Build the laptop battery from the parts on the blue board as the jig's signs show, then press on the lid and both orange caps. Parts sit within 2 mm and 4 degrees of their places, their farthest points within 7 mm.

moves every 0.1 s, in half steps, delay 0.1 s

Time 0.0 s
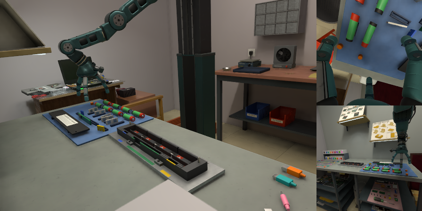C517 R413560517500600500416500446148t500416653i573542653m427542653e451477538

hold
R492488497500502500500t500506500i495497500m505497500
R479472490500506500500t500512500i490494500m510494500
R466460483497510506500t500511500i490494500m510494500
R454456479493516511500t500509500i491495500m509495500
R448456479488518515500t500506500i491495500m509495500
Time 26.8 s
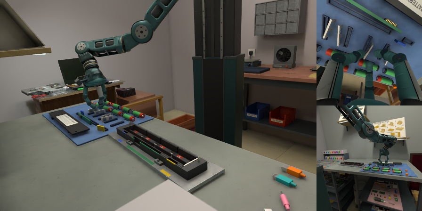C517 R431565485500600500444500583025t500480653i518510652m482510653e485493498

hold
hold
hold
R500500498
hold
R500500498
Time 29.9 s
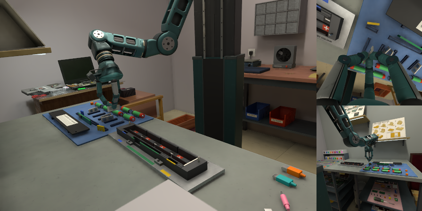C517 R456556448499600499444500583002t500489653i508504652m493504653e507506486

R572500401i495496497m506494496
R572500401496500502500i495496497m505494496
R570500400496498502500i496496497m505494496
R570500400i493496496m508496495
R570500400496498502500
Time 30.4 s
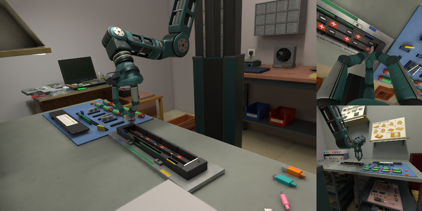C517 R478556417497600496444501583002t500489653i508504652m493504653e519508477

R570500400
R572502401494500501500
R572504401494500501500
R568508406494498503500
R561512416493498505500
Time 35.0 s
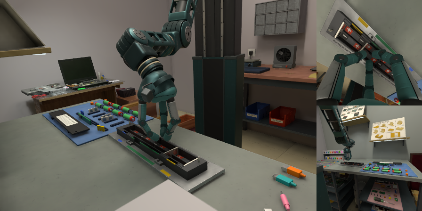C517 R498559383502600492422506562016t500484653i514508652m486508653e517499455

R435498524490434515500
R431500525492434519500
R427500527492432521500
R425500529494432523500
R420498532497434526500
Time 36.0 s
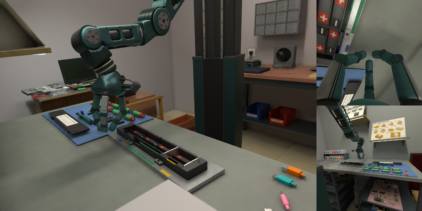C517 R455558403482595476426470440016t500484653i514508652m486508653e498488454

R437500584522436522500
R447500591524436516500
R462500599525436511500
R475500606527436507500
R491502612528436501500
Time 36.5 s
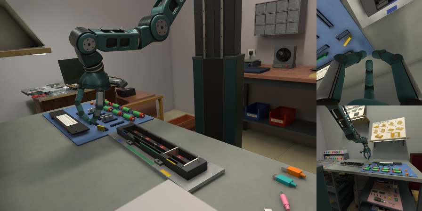C517 R441558429481597484479480404016t500484653i514508652m486508653e500495464

R505502611527434493500
R516500604523438488500
R523500595520444484500
R519502570514458485500
R512502541507472491500
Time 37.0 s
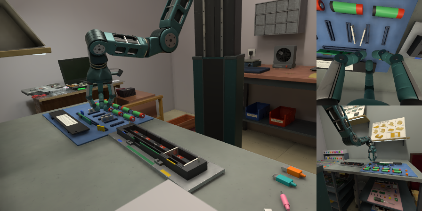C517 R444558457497600498534499406016t500484653i514508652m486508653e509505477

R506500519504486496500
hold
hold
hold
hold
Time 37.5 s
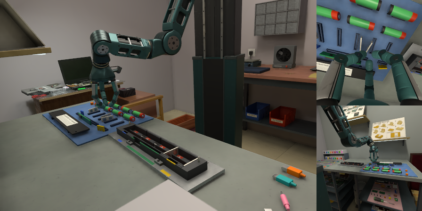C517 R446558461499600500542500409016t500484653i514508652m486508653e510506478

R502516500
R504534500
R504542500
R502540498
R502534500
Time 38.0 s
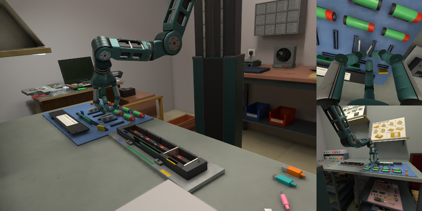C517 R446565461500600500542500409016t500484653i514508652m486508653e511506479

R500524500
R500514500
R500506500
hold
hold
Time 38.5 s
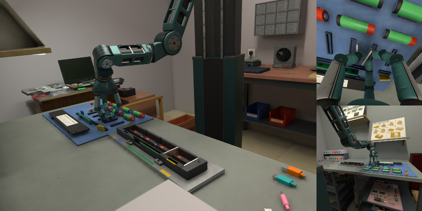C517 R446570461499600500542500409016t500484653i514508652m486508653e510506479

hold
R500502500500498498500t500506500i496498500m505497500
hold
R498502500500500500500t500506500i496498500m505497500
Rt500502500i495497500m505497500
R500500500t500501499i499500500m506497499
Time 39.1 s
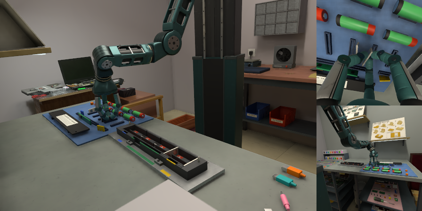C517 R446570461500600500542500409008t500489653i511506653m489506653e510506478

Rm506496499
Rt500506497i496498497m504498497
Rt500510496i492495495m506496495
R500498500i492495496
R500484500t500508496i494496497
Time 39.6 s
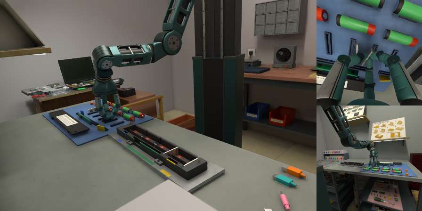C517 R446570461500600500542500409003t500489653i508505652m493504652e510506479

R502470498t500508497i495496498
R509460487i495496498
R517454468500498502500
R530456441500494504500t500508496i495496497m505496497
R545464416498494504500i496496497m505496497
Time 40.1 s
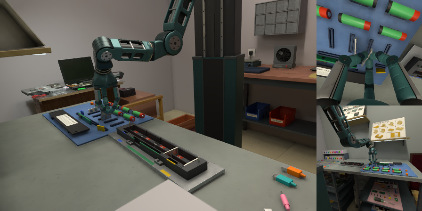C517 R448562458499600500543500410002t500489654i508505652m493504652e511506478

R550478396498494504500i496496497m504496498
R549490388499492506500i497496498m504496498
R549498388499492506500i497496498m504496498
R551500391498494504500i497496498m504496498
R555500393498494504500i497496498m503496498
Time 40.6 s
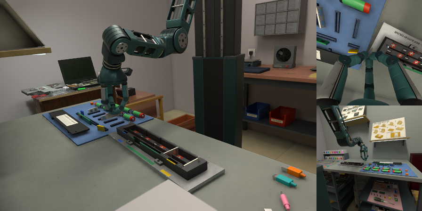C517 R462557427493600499549502413002t500489654i507504652m493504652e516502462

R563500396497492506500i497496498m503496498
R574502403497492506500t500509496i497495498m503496498
R585504414498492504500i497495498m503496498
R591508433498492504500i498495498m503496498
R591512453497494506500t500509495i498495497m503495497
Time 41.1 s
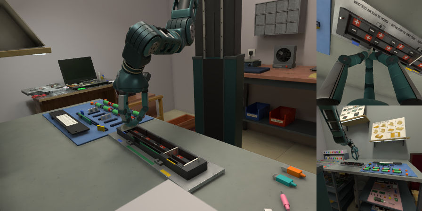C517 R482557400488599497555504417002t500489654i507504652m493504652e524496448

R571516473500496504500i498495497m502495497
R545516488500496502500i498495498m502495498
R521514494i498495498m502496498
R504512498i498495499m502495499
R498506500i498495498m502495498
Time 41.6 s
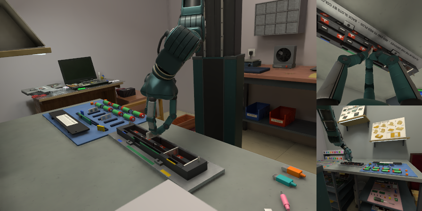C517 R496561395485599496558506419002t500489653i507504652m493504652e530496446

R498502502500500498500i498495498m502495498
Ri498495498m502495498
Ri498495498m502495498
Rt500510495i498495498m502495498
R500500500i498495498m502495498
R500504500499500506500i498495498m502495498
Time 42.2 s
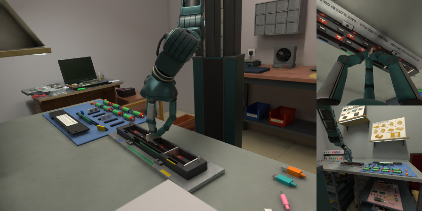C517 R496562395486599496558505419002t500489653i507504652m493504652e530496446

R502510500499498514500i498495498m502495498
R504512500498498516500i498495498m502495498
R506508501i498495498m502495498
R502504500502500498500i498495498m502495498
R498504500507500491500i498495498m502495498
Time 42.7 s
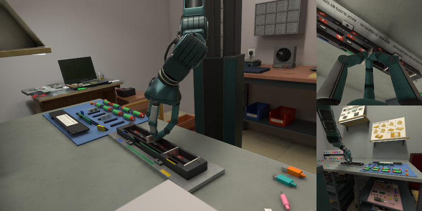C517 R496564395477597495558510419002t500489653i507504652m493504652e532497446

R494506497511500487500i498495498m502495498
R494504495512500485500i498495498m502495498
R496500496507500489500i498495498m502495498
R498498500503500494500i498495498m502495498
Ri498495498m502495498
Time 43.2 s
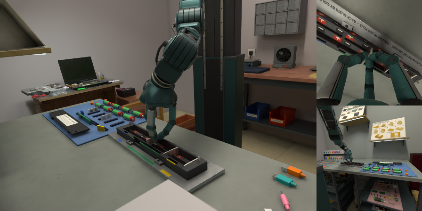C517 R495565394488599503559510420002t500489653i507504652m493504652e528491440

Ri498495498m502495498
Ri498495498m502495498
R500502500t500505498i499498499m501498499
R500504500t500501500i499500500m501500500
R502504500t500499500i501500500m499500500
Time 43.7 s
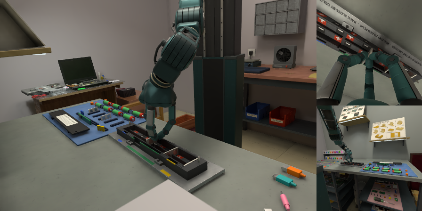C517 R495565394488599503559509420002t500488653i507504652m493504652e528490440

R502502498t500499499i502501500m498501500
Rt500498499i502501500m498501500
Rt500498499i503502500m497502500
Rt500497500i503502500m497502500
Rt500499500m497502500
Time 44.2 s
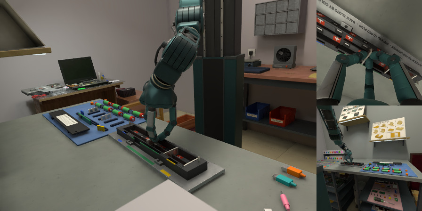C517 R496565394488599503559509420008t500485653i510506652m490506652e528490439

hold
hold
Rt500501499i501501500m499501500
hold
hold
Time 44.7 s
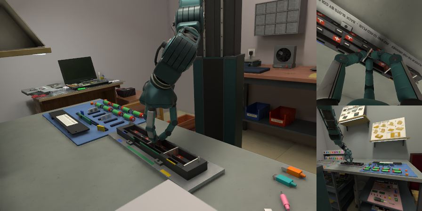C517 R495565394488599503559509420012t500484653i512507652m488507652e528490439

hold
hold
hold
hold
R500492500t500496500i504502500m496502500
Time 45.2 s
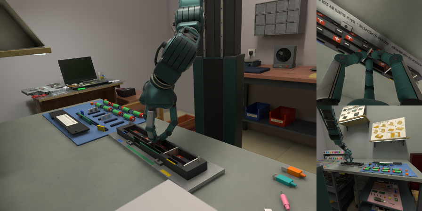C517 R495565394488599503559509420013t500485652i513507652m487507652e528490439

R498484502t500495500i505503500m495503500
R487480511500498498500
R469478525i502501501
R445480547500496498500
R425484567500494496500
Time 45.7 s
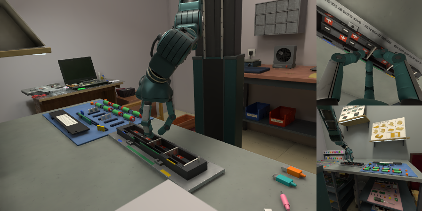C517 R492561397489599503560509420023t500480652i517510652m483510652e527493444

R413490584500494496500
R413496592500494496500
R418500598498492496500
R424500601498492496500
R427500605500494496500
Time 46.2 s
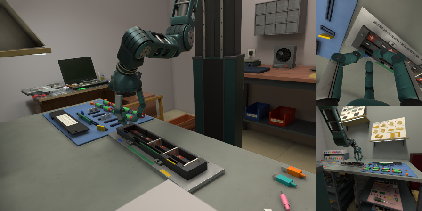C517 R470559420494600501565505424023t500480652i517510653m482510652e520503462

R431500608500494496500
R433506608500494498500
R435512608500494498500
R441520605500494496500
R446524595500494498500
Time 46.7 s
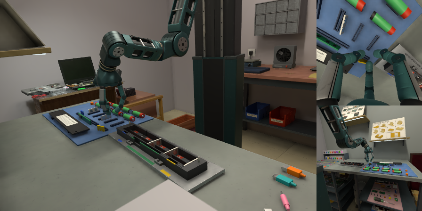C517 R451560449498600500570502428023t500480652i517510653m482510652e517508477

R461526568500496498500
R476522542500498500500
R488512519
hold
R502500498500500500500
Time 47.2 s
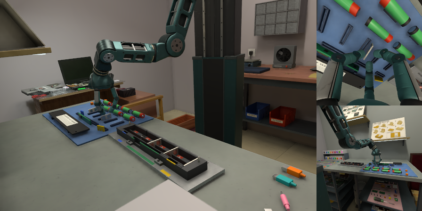C517 R442566466500600500572500431023t500480652i517510653m482510652e514509484

hold
R500502500t500502500i497498499m502499500
R500512500t500504500i495497499m504498500
R500520500t500504500i495497500
R500520498t500504500m504498500
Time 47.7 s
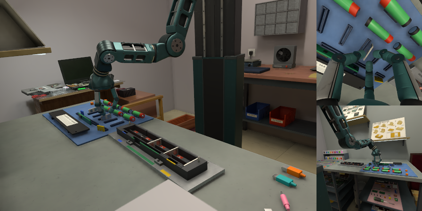C517 R442567466500600500572500431019t500482652i515509652m484509652e514509484

R500514498t500504500i496498500m504498500
R500508500t500504500i496497500m504498500
Rt500504500i496497500m504498500
Rt500504500i496497500m504498500
Rt500499500i499500500m504498500
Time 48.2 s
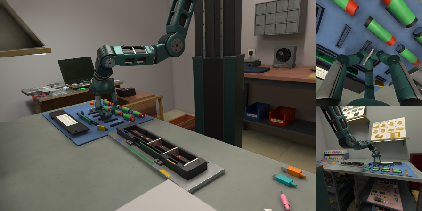C517 R442570466500600500572500431007t500488653i509505653m489506653e514508484

Rm505497500
Rm505497499
R500498498t500502500i497499499m502499499
R500486500t500506498i493496497m505497497
R500470498t500507497i492495496m506497496
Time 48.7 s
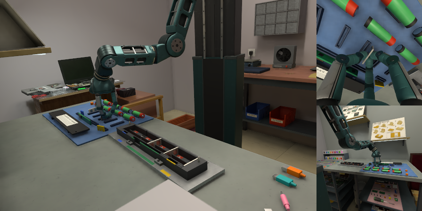C517 R442570466500600500572500431004t500486653i509505653m493504653e514509484

R509458487t500507497m507496496
R521452472500502502500
R539456448500506504500i493496496
R556466425499508506500
R565480412497508506500
